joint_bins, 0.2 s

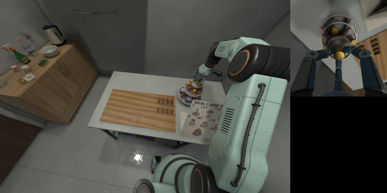R joints 11 45 70 1 62 -129, 609 -117 1003, 0 0 -100, -47 88 0, 26, tips 0 -20 146, 21 10 146, -18 10 146. Torso joints 319. Base. Camera 39 220 1559, 55 8 -83, 14 -99 0

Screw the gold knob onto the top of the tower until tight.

128 128 128 128 128 211 19 128 130 126 125 127 126 131 127 126 128 128 128 128
